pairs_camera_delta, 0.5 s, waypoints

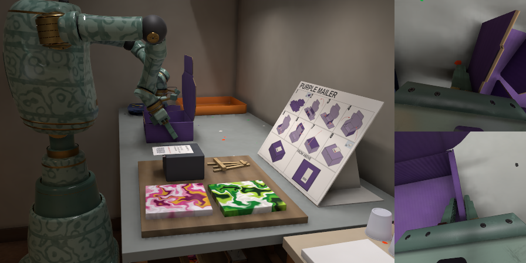R -95 14 1437, 52 82 26, 19 18 -96, 21. L -177 -61 1772, 0 96 28, 17 28 -95, 0. Base. Camera 1237, 1 -97 -26

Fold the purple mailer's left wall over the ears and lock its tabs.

R: position x=+1 y=+5 z=+3 rotation rx=-0.2 ry=+0.4 rz=-1.1 grip=-1 | L: position x=+1 y=+1 z=-4 rotation rx=+0.2 ry=+0.0 rz=+0.1 grip=+1 | base forward=+0 left=+0 turn_left=+0.0
